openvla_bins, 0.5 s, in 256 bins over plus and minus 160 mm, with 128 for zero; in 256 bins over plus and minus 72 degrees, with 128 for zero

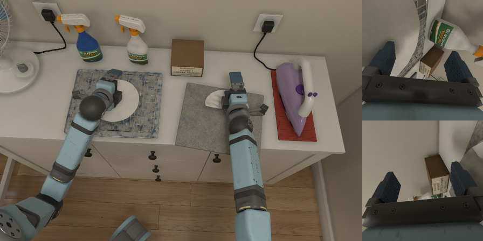R 182 -126 945, -5 -86 51, -2 51 86, 94. L -232 -124 947, 19 -50 85, 17 -83 -53, 92. Camera 1703, 3 -40 -92

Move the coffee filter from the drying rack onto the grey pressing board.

108 164 85 118 128 128 255 128 128 128 128 128 128 255
